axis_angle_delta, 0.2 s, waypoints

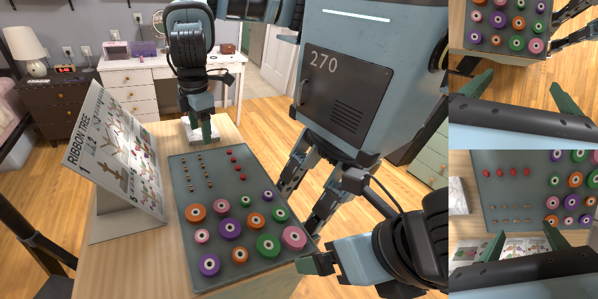R 459 -80 206, -8 3 -100, -2 100 3, 72. L 395 316 191, -9 -36 -93, -97 26 0, 110. Base. Camera 637 368 530, -39 -68 -62, -88 47 4

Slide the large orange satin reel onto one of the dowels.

right position: 1.6 2.5 -1.4; rotation: 0.06 0.20 -0.98 9.7
left position: 0.0 0.0 0.0; rotation: -0.27 -0.25 -0.93 1.0
base: -0.1 0.0 0.0
